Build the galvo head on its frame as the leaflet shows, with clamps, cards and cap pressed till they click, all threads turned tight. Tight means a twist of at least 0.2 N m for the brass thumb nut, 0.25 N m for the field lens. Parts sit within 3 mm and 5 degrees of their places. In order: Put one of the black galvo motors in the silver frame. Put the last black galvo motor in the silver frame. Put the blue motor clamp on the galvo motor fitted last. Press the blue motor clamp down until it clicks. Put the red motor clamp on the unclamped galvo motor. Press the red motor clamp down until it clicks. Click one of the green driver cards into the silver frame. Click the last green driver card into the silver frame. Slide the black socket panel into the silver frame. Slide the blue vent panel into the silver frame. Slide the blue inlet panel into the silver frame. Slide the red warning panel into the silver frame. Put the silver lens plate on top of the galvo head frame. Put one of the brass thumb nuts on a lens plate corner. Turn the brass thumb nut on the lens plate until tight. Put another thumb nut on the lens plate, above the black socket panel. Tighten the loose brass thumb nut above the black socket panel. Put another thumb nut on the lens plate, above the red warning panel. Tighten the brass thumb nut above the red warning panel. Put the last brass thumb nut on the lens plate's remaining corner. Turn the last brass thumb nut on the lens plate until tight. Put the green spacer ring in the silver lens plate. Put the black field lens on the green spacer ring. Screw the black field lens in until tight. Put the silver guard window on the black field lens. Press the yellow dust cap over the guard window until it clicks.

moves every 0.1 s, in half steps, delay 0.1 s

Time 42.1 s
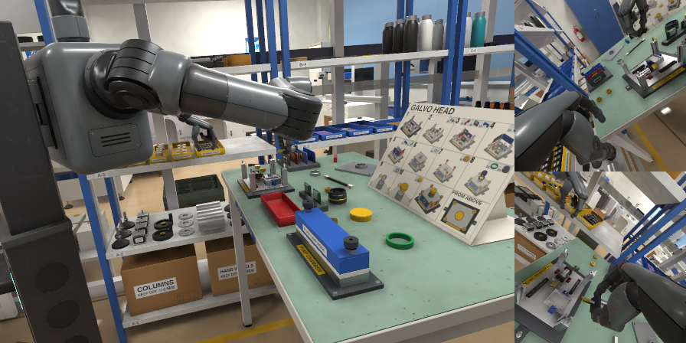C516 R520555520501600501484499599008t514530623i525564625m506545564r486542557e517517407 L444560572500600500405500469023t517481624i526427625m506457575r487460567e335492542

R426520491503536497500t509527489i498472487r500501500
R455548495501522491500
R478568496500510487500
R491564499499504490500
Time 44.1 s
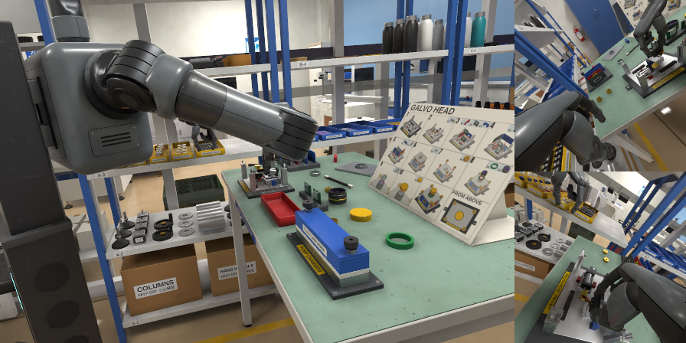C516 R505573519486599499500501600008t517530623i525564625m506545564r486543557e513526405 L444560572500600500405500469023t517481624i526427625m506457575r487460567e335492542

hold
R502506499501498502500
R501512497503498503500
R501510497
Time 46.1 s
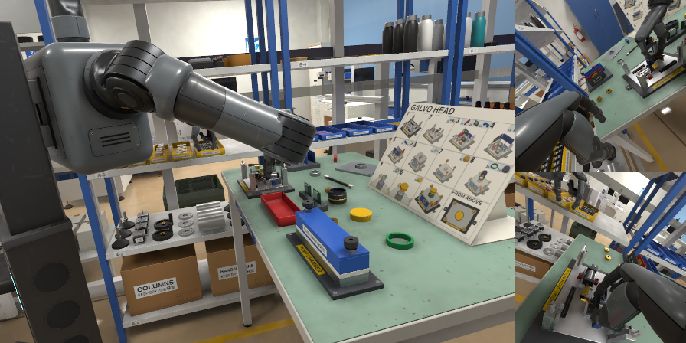C516 R505577519485599500500500600009t517529623i525564625m506545564r486543557e512528404 L443560572500600500405500469023t517481624i526427625m506457575r487460567e335492542

R496512499
R497510499 L500500500
hold
hold
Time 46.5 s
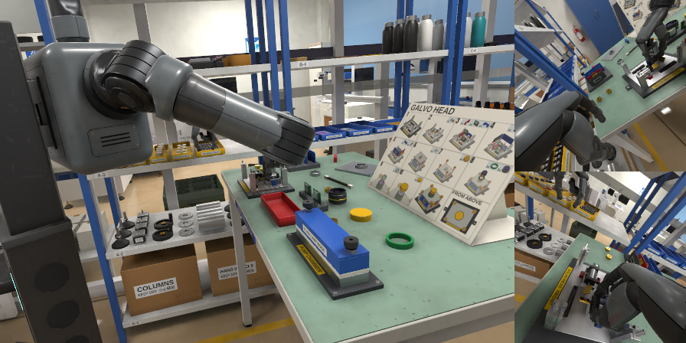C516 R505579519485599500500500600009t516529623i525564625m506545564r486543557e512528404 L443560572500600500405500469023t517481624i526427625m506457575r487460567e335492542

R500502500t503515496i499486495
R500500500t500499500i500499500
R500498500i500501500
Rt500499500i500501500
Rt500499500i500502500
R500496500t500498500i500502500
R500490500t501491500i501508500m500499504r500498504
R500480500t501493500i501507500m500500506r500497506
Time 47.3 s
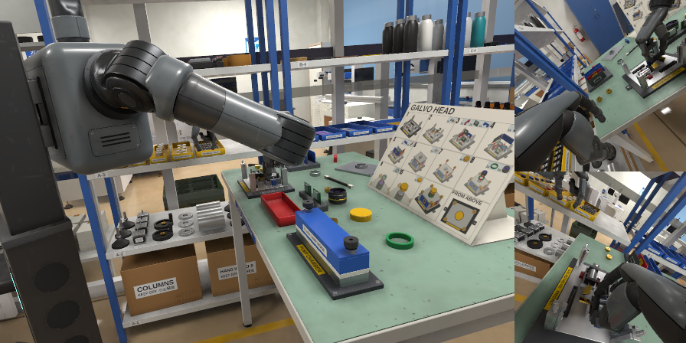C516 R504579519485599500500500600014t516526624i525567625m506545564r486543557e512528404 L443560572500600500405500469023t517481624i526427625m506457575r487460567e335492542

R500468500i501504500m500500506r500498507
R500458500t500499500i500501500m500500506r500499505
R500470500m500500505r500500504
R500488500m500499504
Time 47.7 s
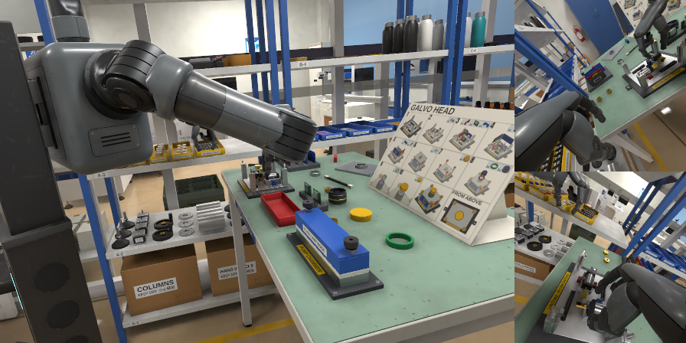C516 R505572519485599500500500600023t517519624i526573625m506544570r487540564e513526404 L443560572500600500405500469023t517481624i526427625m506457575r487460567e335492542

Rr500500502
hold
R499496498499500498500m500500501 L502500499t500502500i500498500
R501468496501500489500 L511502501500498500500t500507500i501492500
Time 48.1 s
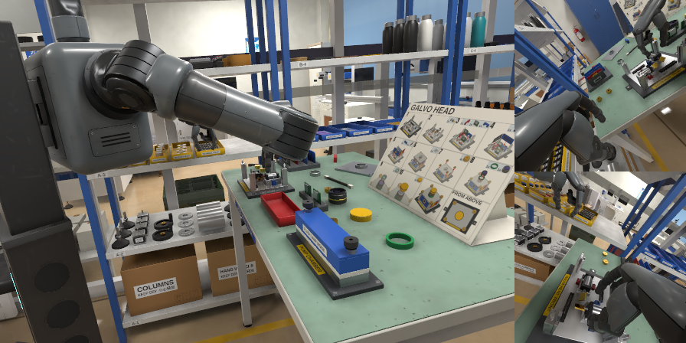C516 R505571519485599500500500600023t517519624i526573625m506543574r487540567e514526404 L444560572500600500405500469023t517481624i526427625m506457575r487460567e335492542

R503442491500502479500 L526506502500496500500t500513500i501487500e521522514
R517440474500506479500 L552510505500492500500t500514500i501487500
R533456452499510484500 L575516506500490500500
R552478430500514492500e509470428 L594520506500486500500
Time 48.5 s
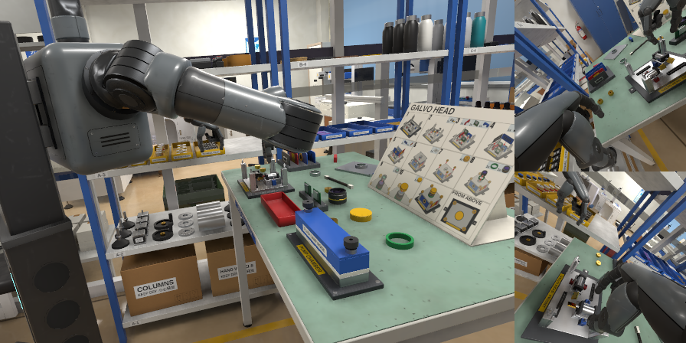C516 R507560515498600501503499600023t517519624i526573625m506544575r487540567e516522402 L451562573500600499406500465042t517494624i527414625m506457575r487460567e340497545

R562494416499516498500 L603522508503486501500
R566502408498518501500 L599520507503486501500
R566502408498518501500 L586518507502488499500
R564502409500518500500 L563512506501490497500
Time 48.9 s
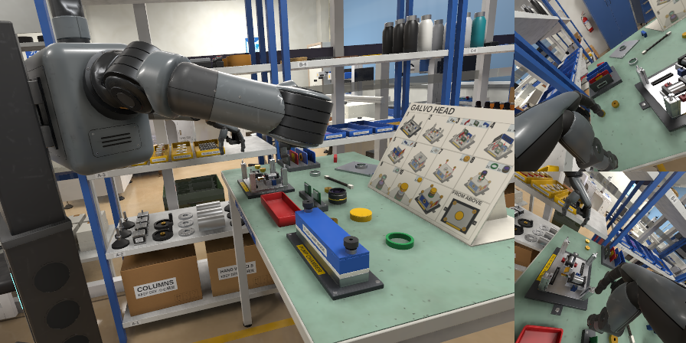C516 R521559497500600500515500599023t517519624i526573625m506544575r487540567e516516384 L472566575499600499410499456046t517497624i527412625m506457575r487460567e359512549

R562502410500518500500 L537508503
R561502408498518501500 L515502502
R563502412498516501500 L503502501500498500500
R560502417498516501500
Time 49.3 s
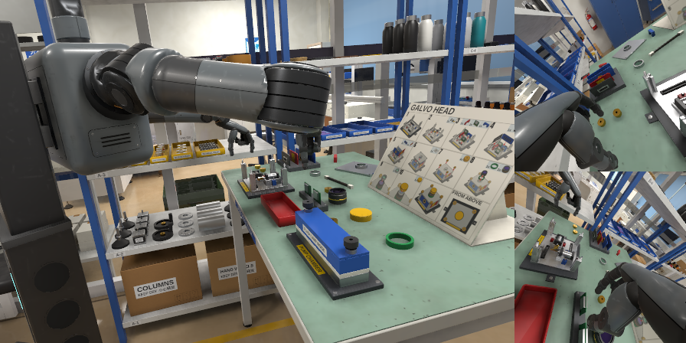C516 R533559479500600501527500596023t517519624i526573625m506544575r487540567e512507366 L479568575500600500412500453046t517497624i527412625m506457575r487460567e368517549

R555502427500516500500e478442457 L500500500
R540500446499512498500
R523500466
R510500484498502501500
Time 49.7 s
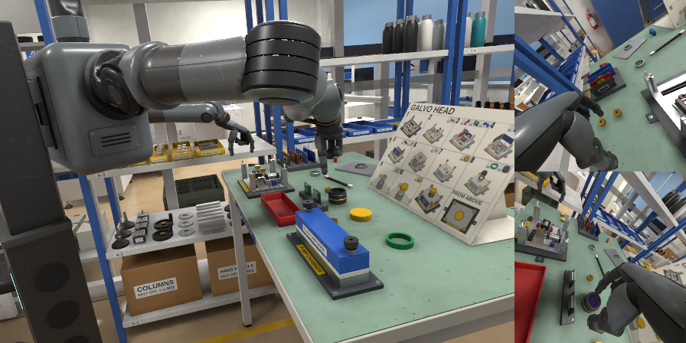C516 R545559463500600500537500593023t517519624i526573625m506544575r487540567e507495357 L479568575500600500412500452046t517497624i527412625m506457575r487460567e368517549

hold
hold
hold
R500500500 B500500499
B504500492
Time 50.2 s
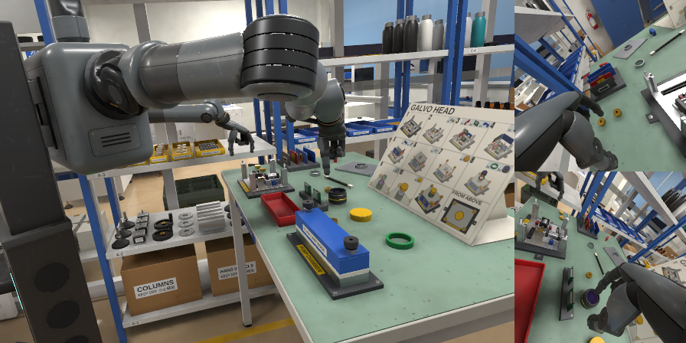C516 R545560462500600500538500593023t517519624i526573625m506544575r487540567e507494356 L479568576500600500412500452046t517497624i527412625m506457575r487460567e368517549

B510500478
B518499463
R506504498 L508502500 B525499453
B531499447
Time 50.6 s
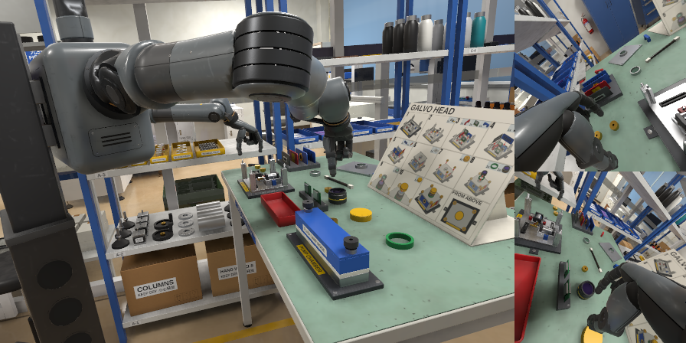C516 R550559454500600500544500590023t517519624i526573625m506544575r487540567e505494351 L492568572500600500409500459046t517497624i527412625m506457575r487460567e380517553

R504502499 L504502499 B534499442
L500502500500502500500 B535499435
L501500497 B535499433
B533499436
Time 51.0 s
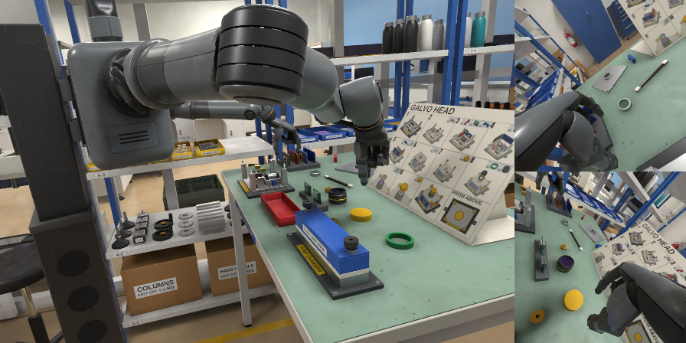C516 R565559432500600500561500580023t517519624i526573625m506544575r487540567e500494340 L531568559500600500403500478046t517497624i527412625m506457575r487460567e417517562

B530499440
B525499449
L496498501 B520500462
L495498504 B513500476
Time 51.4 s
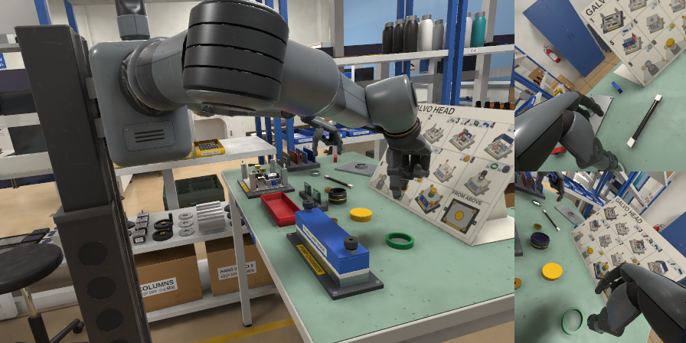C516 R574560408500600500574500567023t517519624i526573625m506544575r487540567e493494330 L564568539499600500400499496046t517497624i527412625m506457575r487460567e452517564

R497498503
R497498505 L493498504
hold
hold
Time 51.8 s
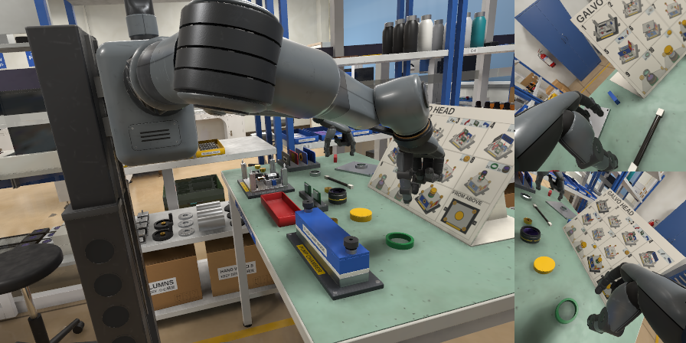C516 R576560404500600500577500564023t517519624i526573625m506544575r487540567e492494328 L571568535499600500400499500046t517497624i527412625m506457575r487460567e460517564

L502500499500498500500
R502502499
hold
hold
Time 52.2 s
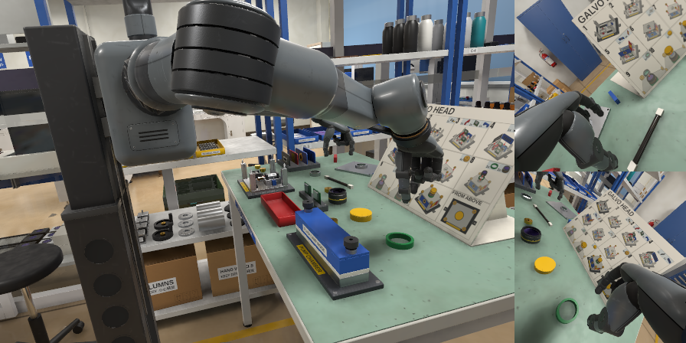C516 R576560404500600500577500564023t517519624i526573625m506544575r487540567e492494328 L570568535500600500400500499046t517497624i527412625m506457575r487460567e460517564

hold
hold
L526506490500494500500
L554514477500488500500
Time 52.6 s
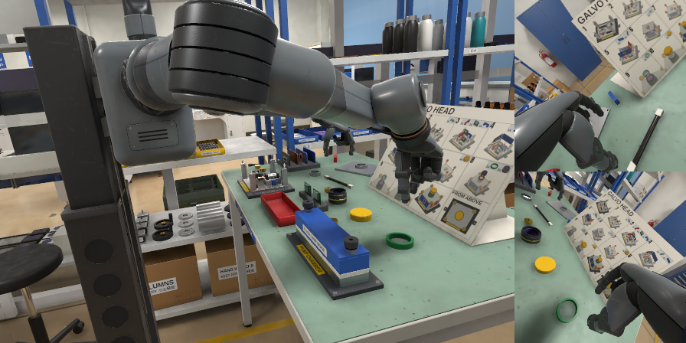C516 R575560403500600500577500564023t517519624i526573625m506544575r487540567e491494328 L570568535500600500400500499046t517497624i527412625m506457575r487460567e460517564

L576518468500486500500
L589520464502484499500
L593522461502486499500
L591522461502488499500
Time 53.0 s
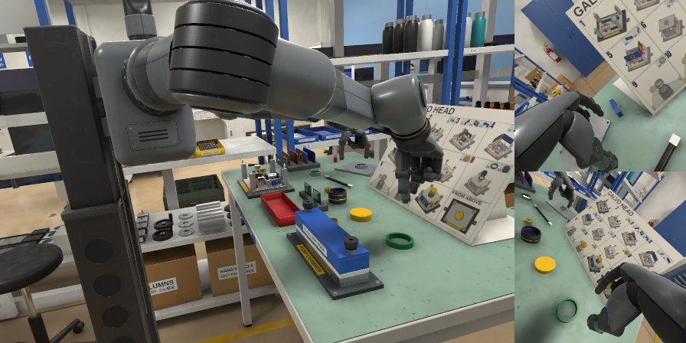C516 R575560403500600500577500564023t517519624i526573625m506544575r487540567e491494328 L585571529499600500401499490046t517497624i527412625m506457575r487460567e474521554

L580520467501490497500
L565514474
L535508485499496498500
hold
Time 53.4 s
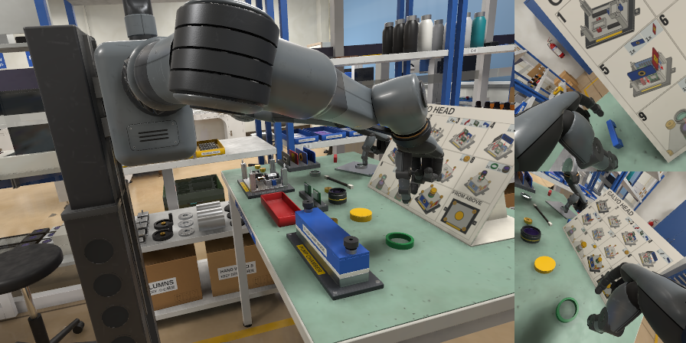C516 R575560403500600500577500564023t517519624i526573625m506544575r487540567e491494328 L600575523499600500401499483046t517497624i527412625m506457575r487460567e489521537

L501500502
hold
hold
L500518506502500499500
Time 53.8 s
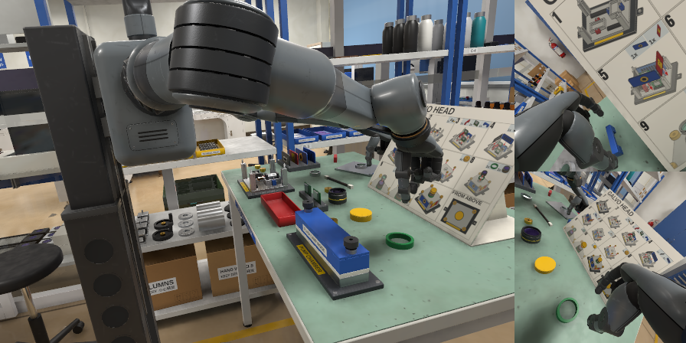C516 R575560403500600500577500564023t517519624i526573625m506544575r487540567e492494328 L603576521500600500402500482046t517497624i527412625m506457575r487460567e491521535

L499536511502498499500
L499544509
L499542504
L501532502
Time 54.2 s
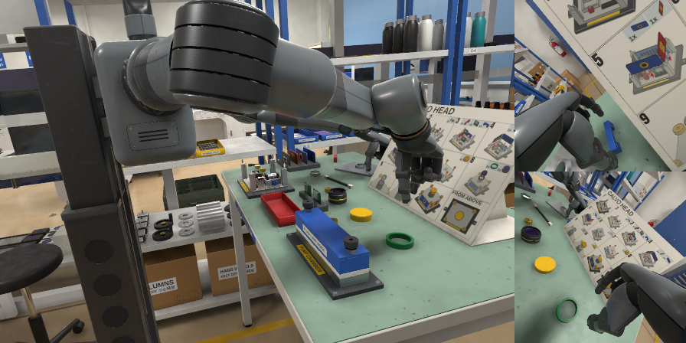C516 R575560403500600500577500564023t517519624i526573625m506544575r487540567e492494328 L603582523500600501402500481046t517497624i527412625m506457575r487460567e491523533

L500520500
L500510500
hold
hold
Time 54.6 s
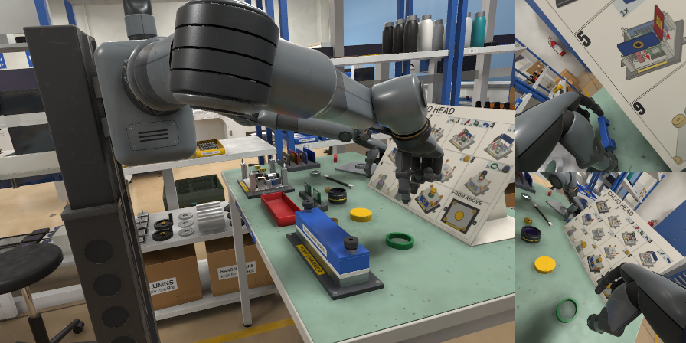C516 R575560403500600500577500564023t517519624i526573625m506544575r487540567e492494328 L604587523500600501402500481046t517497624i527412625m506457575r487460567e491525531

hold
Lt500497500i499504500
hold
Lt500497500
Lt500497500i500504500
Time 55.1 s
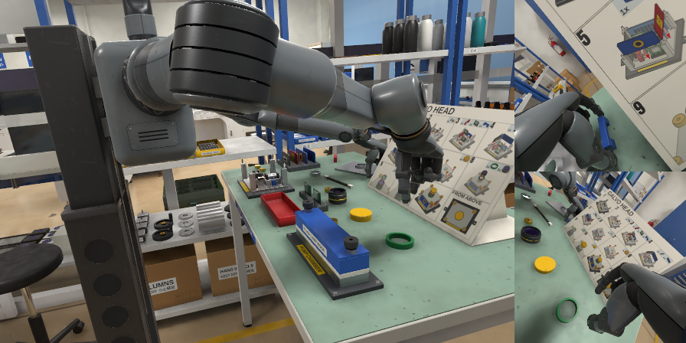C516 R575560403500600500577500564023t517519624i526573625m506544575r487540567e492494328 L604587523500600501402500481042t517495624i527415625m506457575r487460567e491525531

Lt500497500i500504500
Li500504500
Lt500498500i500504500
Lt500498500i499505500
Lt500497500i499505500
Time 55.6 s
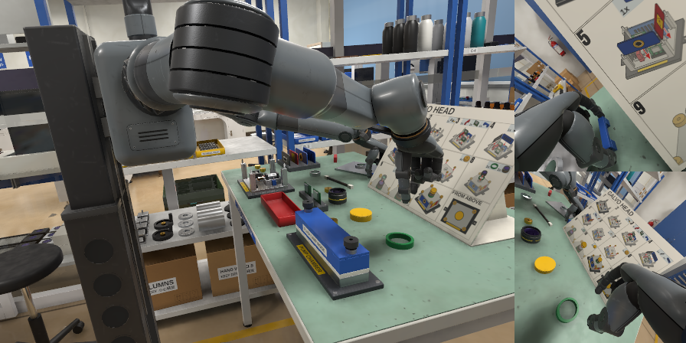C516 R575560403500600500577500564023t517519624i526573625m506544575r487540567e492494328 L604587523500600501402500481037t517492624i527420625m506457575r487460567e491525531

Lt500497500i499505499
Lt501483499i499517497m500500497r500500498
Lt502470495i498528492r500500497
Lt503465493i497531490m500500497
Lt504464492i497533489m500500497r500500497
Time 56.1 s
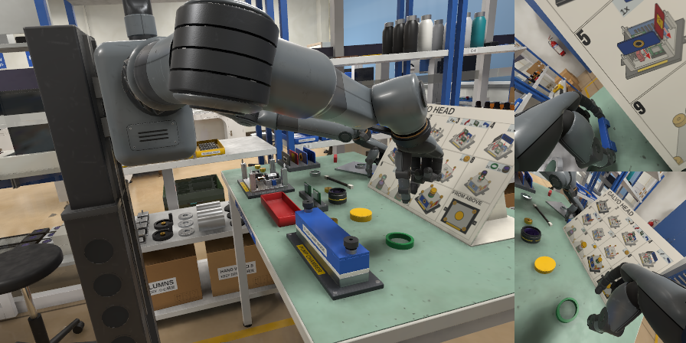C516 R575560403500600500577500564023t517519624i526573625m506544575r487540567e492494328 L604587523500600501402500481034t516491624i526423625m506456574r487460566e491525531

Lt506465493i497534489m500500497r500500497
Lm500500497
Lt508465493m500500497r500500497
L500488500
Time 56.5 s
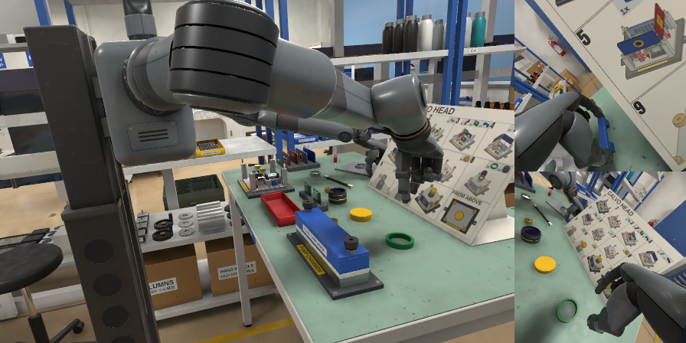C516 R575560403500600500577500564023t517519624i526573625m506544575r487540567e492494328 L604587523500600501402500481032t513489624i526424625m506456569r487460562e491525531

L500468500t508465492m500500497r500500497e500484515
L494442500500502500500e495478531
L483420499498506501500t508465492m500500497r500499498e487474546
L462416499498514501500e470476564
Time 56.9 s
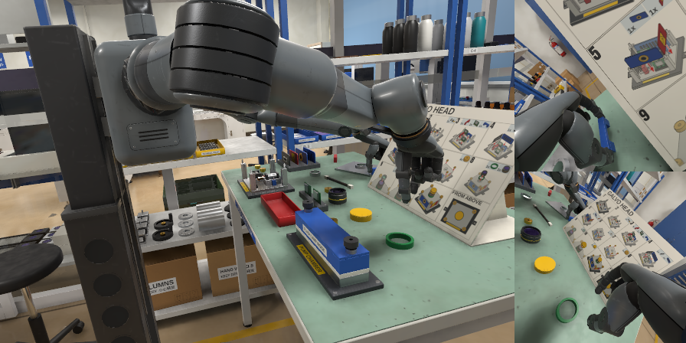C516 R576560403500600500577500564023t517519624i526573625m506544575r487540567e492494328 L603581523500600501402500482032t514489624i526423625m506456566r487460558e490522534

L437424499500526500500
L416438499500534500500m500499499r500499499
L403444499500540500500
L396450496499542503500
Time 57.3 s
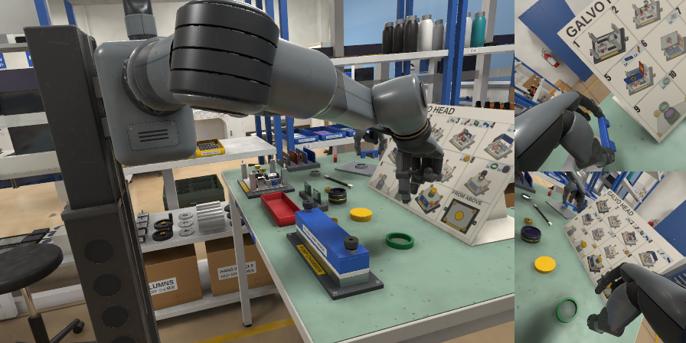C516 R575560403500600500577500564023t517519624i526573625m506544575r487540567e492494328 L591565523501600501400501498033t515489624i526423625m506456564r487459557e480518550

L396452496499544503500
L396458496499544503500
L396464496498542501500e423458549
L394472495498544501500
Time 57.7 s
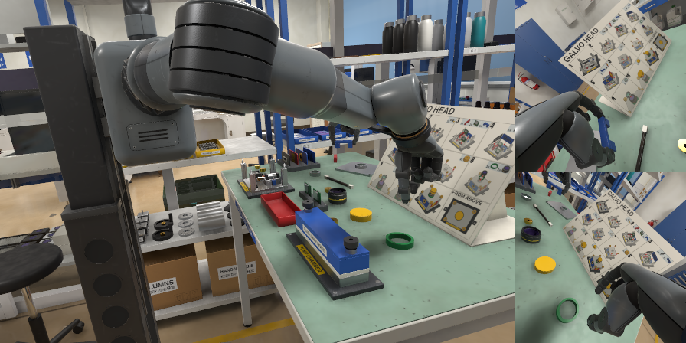C516 R575560404500600500577500564023t517519624i526573625m506544575r487540567e492494328 L573556522501600501403501525033t515489624i526423625m506455564r487458557e463513564

L392480496501544502500
L390488496501546502500
L392496496499546503500
L390504496498546501500
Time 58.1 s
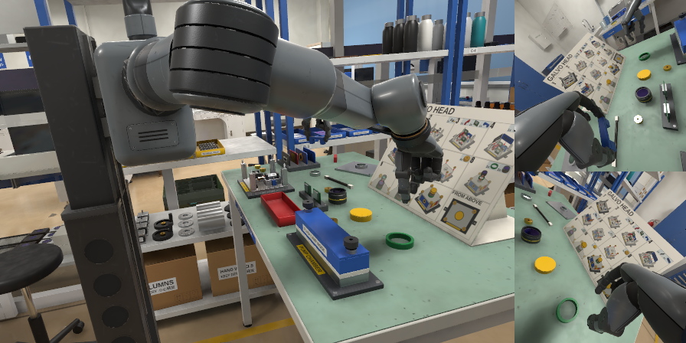C516 R575560404500600500577500564023t517519624i526573625m506544575r487540567e492494328 L547550521501600501418500558033t515489624i526423625m506455564r487458557e446503572

L390510496498546501500
L388516497499546503500
L394518495499544503500t508465492r500499500
L409534497499538503500
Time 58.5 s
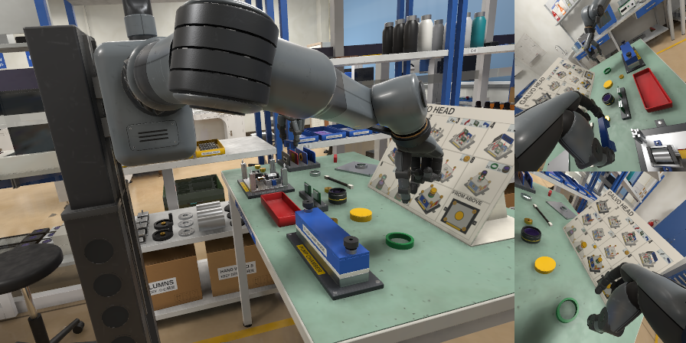C516 R575560404500600500577500564023t517519624i526573625m506544575r487540567e492494328 L524552520501600500442500582033t515489624i526423625m506455564r487458557e429492573

L436556497498528501500
L464568499498516501500e498510501
L485566500e503530503
L496548501e503528503
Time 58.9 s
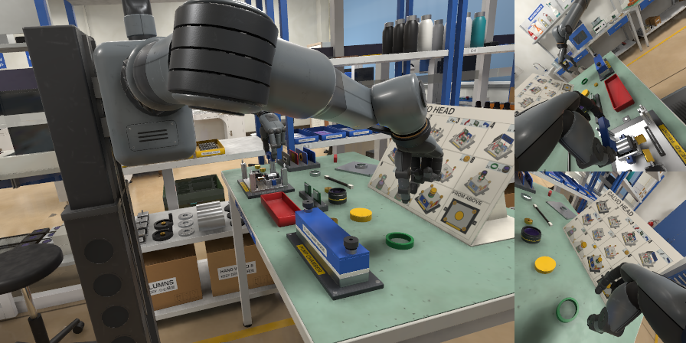C516 R575560403500600500577500564023t517519624i526573625m506544575r487540567e492494328 L510560519501600500460501592033t518489624i526423625m506455564r486457557e423487572

L498524501
hold
hold
hold
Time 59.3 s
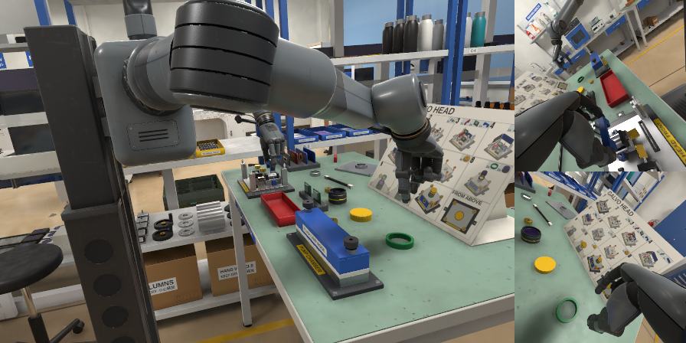C516 R575560403500600500577500564023t517519624i526573625m506544575r487540567e492494328 L509569519501600499461501592033t518489624i526423625m506455564r486457557e424491573

L501508502501502502500
L503518503t504465492
L504528505503504501500
L504532505503504503500
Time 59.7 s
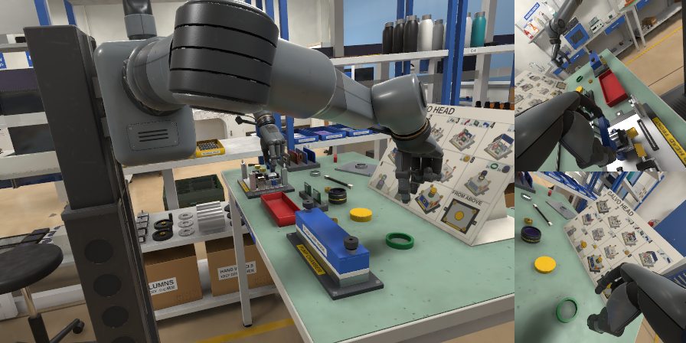C516 R575560403500600500577500564023t517519624i526573625m506544575r487540567e492494328 L509570519500600500462500592033t518489624i526423625m506455564r486457557e425493573

L501528504
L501518502
L500510500
hold
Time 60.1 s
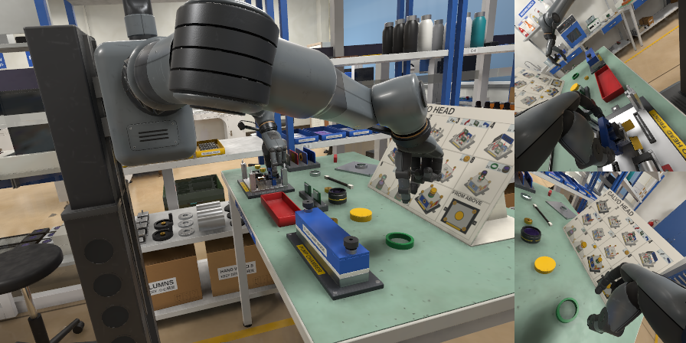C516 R575560403500600500577500564023t517519624i526573625m506544575r487540567e492494328 L509576521498600501464499593033t516489624i526423625m506455564r486457557e426498573

hold
hold
Lt503482498i498518496
L500498500t499500500i500501500
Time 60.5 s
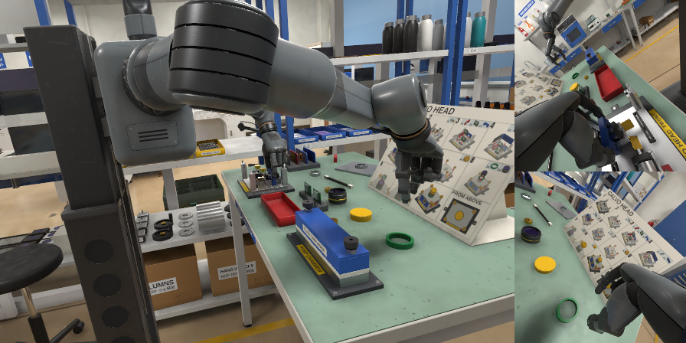C516 R575560403500600500577500564023t517519624i526573625m506544575r487540567e492494328 L509577520498600501464498593033t516489624i526423625m506455564r486457557e426498573

Lt500501500i500499500
Lt500501500i500498500
Lt500501500i500498500
Lt500502500i500498500
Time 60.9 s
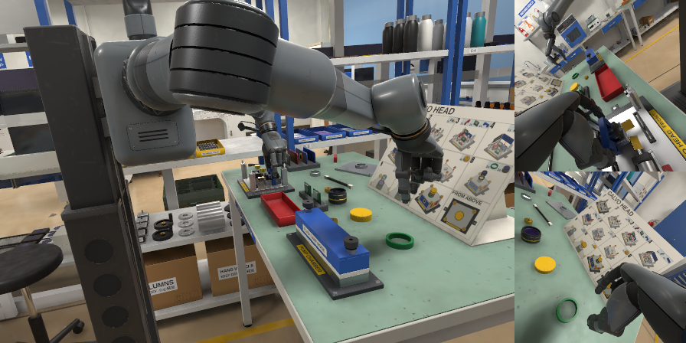C516 R575560403500600500577500564023t517519624i526573625m506544575r487540567e492494328 L509577520498600501464498593037t516492624i526421625m506455564r486457557e426498573

Lt501505500i501493500m500501504r500501504
Lt501502500i500494500m500501507r500501505
Lt501500500m500502507r500501505
Li500499500m500500506r500501505
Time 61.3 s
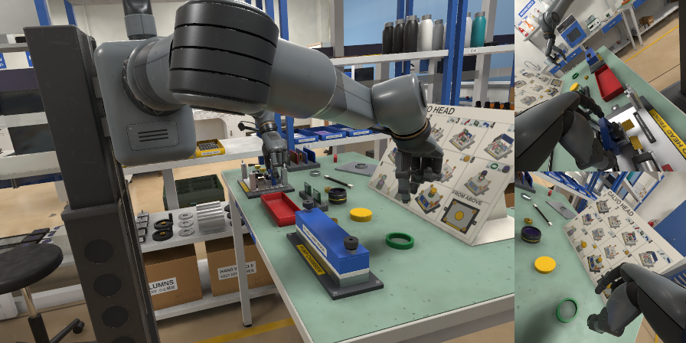C516 R575560403500600500577500564023t517519624i526573625m506544575r487540567e492494328 L509577520498600501464498593043t516495624i527415625m506456567r487458560e426498573

Lm500499505r500501505
Lt500499500r500501504
L498494501
L496484501499500498500m500500501
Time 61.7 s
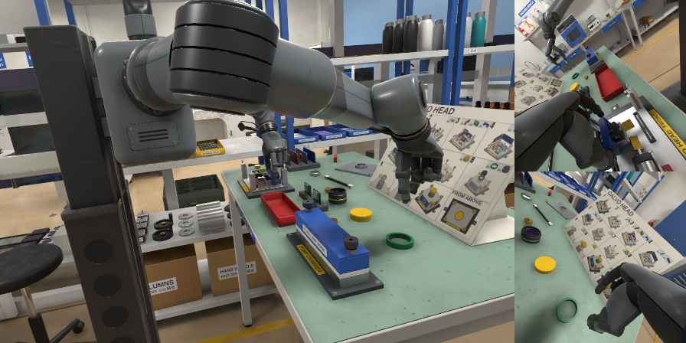C516 R575560403500600500577500564023t517519624i526573625m506544575r487540567e492494328 L509577520498600501464498593042t517494624i527414625m506456574r487459565e426498573

L497478503
L497474503
L499478503502498499500
L498488501
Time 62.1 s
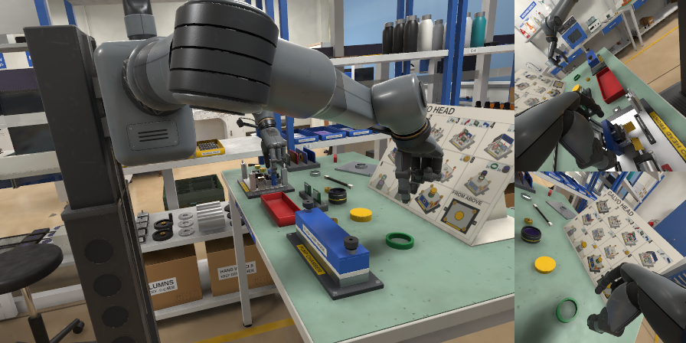C516 R575560403500600500577500564023t517519624i526573625m506544575r487540567e492494328 L509573521499600501464499593042t517493624i527414625m506456575r487460566e425494573

hold
L500500500
hold
Lt500496500i499505500
Lt500490500i499511500
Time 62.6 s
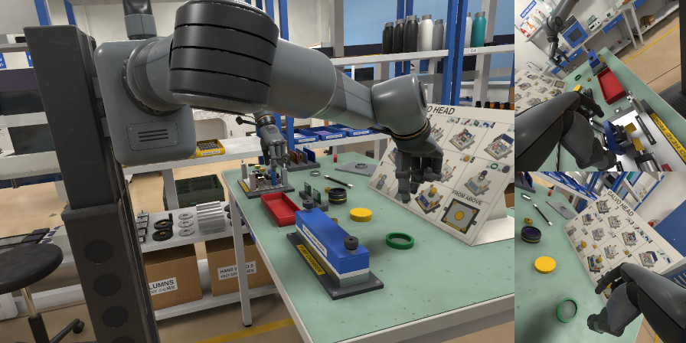C516 R575560403500600500577500564023t517519624i526573625m506544575r487540567e492494328 L509571521499600502463498593042t517493624i527414625m506456575r487460566e424492573

Lt500490500i499512500
Lt500491500i499511500
Lt500493500i499506500
Lt501501500i500504499
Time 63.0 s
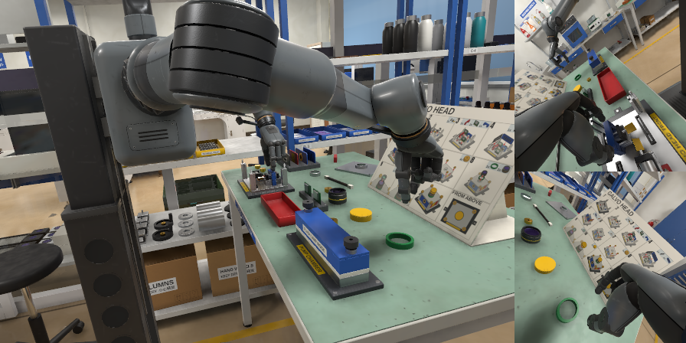C516 R575560403500600500577500564023t517519624i526573625m506544575r487540567e492494328 L509571521499600502463498593026t517484624i526426625m506456575r487460566e424493573

Lt501490498i499514496m500500498r500500498
Lt500498500i500501500m500500501r500500501
Lt500494499i500504499m500500499r500500501
Lt500501501i501493502m500500501
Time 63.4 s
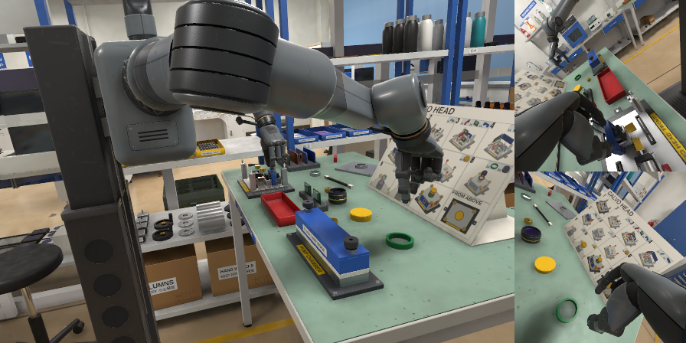C516 R575560403500600500577500564023t517519624i526573625m506544575r487540567e492494328 L509571521499600502463498593014t517477623i525437623m506456574r487460566e424493573

hold
hold
hold
L500502500
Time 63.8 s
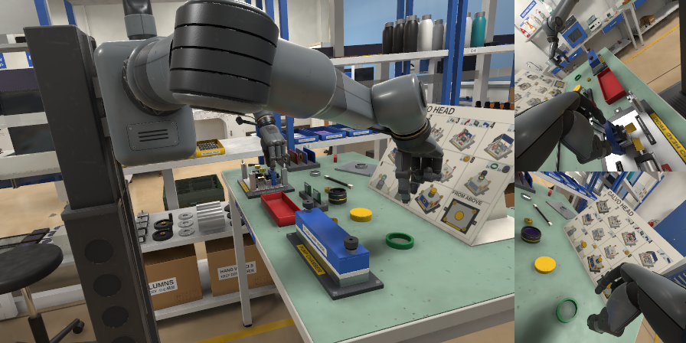C516 R575560403500600500577500564023t517519624i526573625m506544575r487540567e492494328 L509571521499600502463498593018t517478624i526430625m506456575r487460567e424493573

hold
L500502500
L500502500
L500506500
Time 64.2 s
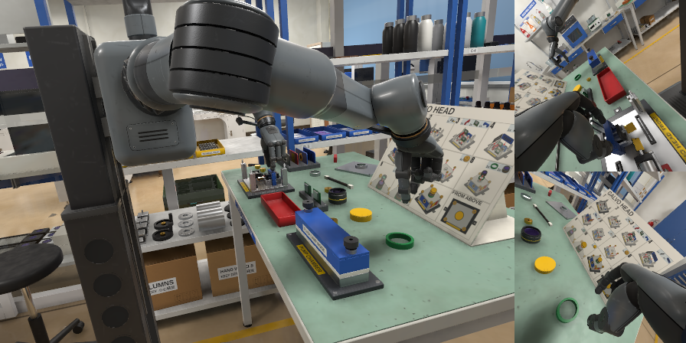C516 R575560403500600500577500564023t517519624i526573625m506544575r487540567e492494328 L509571521499600502463498593018t517478624i526430625m506456575r487460567e425493573

L500510500
L500514500
L500518500
L498522501
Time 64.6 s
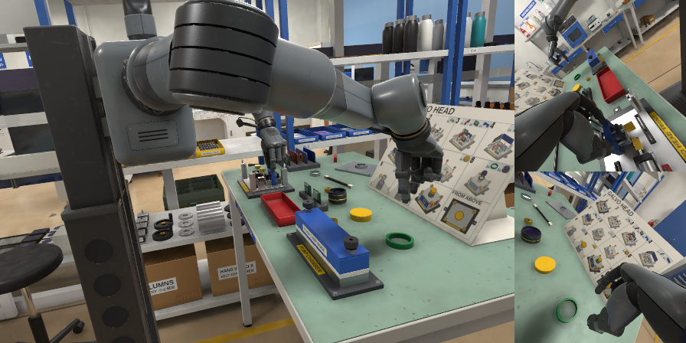C516 R575560403500600500577500564023t517519624i526573625m506544575r487540567e492494328 L509573521500600501463499593018t517478624i526431625m506456575r487460567e425494573

L499526503t499499500
L499530504498500501500t499498500i500498501
Lt499497500i500497501
Li500496501
